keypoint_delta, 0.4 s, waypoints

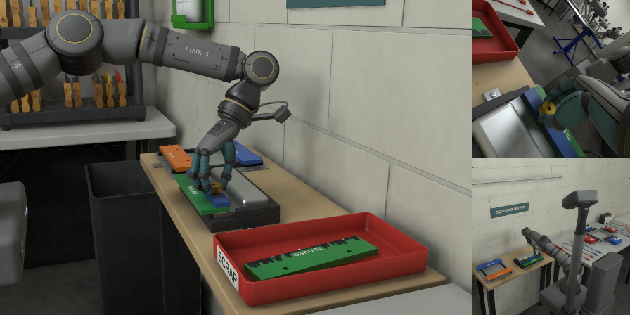R -36 281 805, 1 100 -1, -81 0 -59, 19, tips 12 24 104, 20 54 104, 5 56 105. Base. Camera 342, 0 27 96, 100 0 0

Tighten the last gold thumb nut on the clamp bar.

R501500499488499494508499515t503521493i499492498m500490496 B500500500
